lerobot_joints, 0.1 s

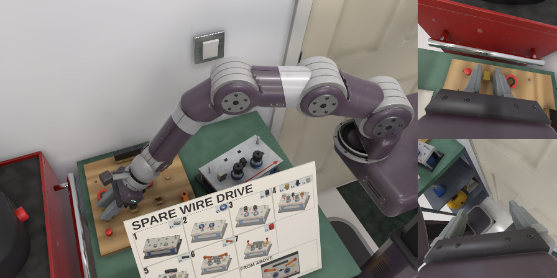R joints 52 -2 46 123 55 48 24, 271 -233 189, 32 59 -74, 82 -56 -9, 94. L joints 72 67 7 75 -133 19 -32, 210 802 62, -1 71 -70, 100 1 0, 28. Torso joints 819. Base. Camera -293 706 884, 59 -23 -77, -36 -93 0
{"right_j1.pos": 52.0, "right_j2.pos": -1.7, "right_j3.pos": 45.9, "right_j4.pos": 123.0, "right_j5.pos": 55.5, "right_j6.pos": 48.3, "right_j7.pos": 23.5, "right_grip.pos": 100, "left_j1.pos": 71.5, "left_j2.pos": 67.1, "left_j3.pos": 7.2, "left_j4.pos": 74.7, "left_j5.pos": -133.3, "left_j6.pos": 18.6, "left_j7.pos": -31.8, "left_grip.pos": 29, "t1.pos": 819.3, "forward.pos": 0.0, "left.pos": 0.0, "turn_left.pos": 0.0}

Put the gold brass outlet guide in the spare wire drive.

{"right_j1.pos": 52.0, "right_j2.pos": -1.5, "right_j3.pos": 46.0, "right_j4.pos": 122.8, "right_j5.pos": 55.5, "right_j6.pos": 48.4, "right_j7.pos": 23.4, "right_grip.pos": 100, "left_j1.pos": 71.5, "left_j2.pos": 68.3, "left_j3.pos": 7.7, "left_j4.pos": 73.4, "left_j5.pos": -134.4, "left_j6.pos": 19.0, "left_j7.pos": -30.6, "left_grip.pos": 29, "t1.pos": 819.5, "forward.pos": -0.1, "left.pos": 0.0, "turn_left.pos": 0.0}
